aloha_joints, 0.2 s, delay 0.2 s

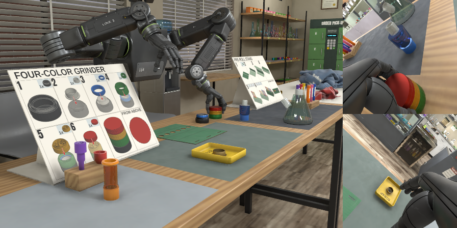R joints 65 82 -44 124 76 -81 39, 456 -341 247, 0 0 -100, 100 0 0, 81, tips 13 -10 103, 18 89 104, 3 89 105, -11 90 102, -24 88 86. L joints 116 13 -144 135 -120 75 -14, 380 143 32, 0 0 -100, -76 -65 0, 52, tips 12 -9 104, 18 -74 106, 3 -74 105, -10 -69 102, -23 -70 92. Torso joints 650. Base. Camera 1129 -1309 319, -55 81 -18, 83 56 0
[2.019, 0.226, -2.514, 2.355, -2.092, 1.301, -0.252, 0.65, 0.012, -0.009, 0.104, 0.018, -0.074, 0.106, 0.003, -0.074, 0.105, -0.010, -0.069, 0.102, -0.023, -0.070, 0.092, 1.136, 1.436, -0.765, 2.158, 1.319, -1.415, 0.687, 1.00, 0.013, -0.010, 0.103, 0.018, 0.089, 0.104, 0.003, 0.089, 0.105, -0.011, 0.090, 0.102, -0.024, 0.088, 0.086, 0.650, 0.000, 0.000, 0.000]

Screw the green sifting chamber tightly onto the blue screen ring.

[2.049, 0.217, -2.512, 2.360, -2.055, 1.287, -0.250, 0.46, 0.015, -0.034, 0.100, 0.017, -0.061, 0.106, 0.004, -0.064, 0.104, -0.011, -0.066, 0.102, -0.023, -0.070, 0.092, 1.135, 1.436, -0.765, 2.158, 1.319, -1.414, 0.687, 1.00, 0.013, -0.010, 0.103, 0.018, 0.089, 0.104, 0.003, 0.089, 0.105, -0.011, 0.090, 0.102, -0.024, 0.088, 0.086, 0.650, 0.000, 0.000, 0.000]
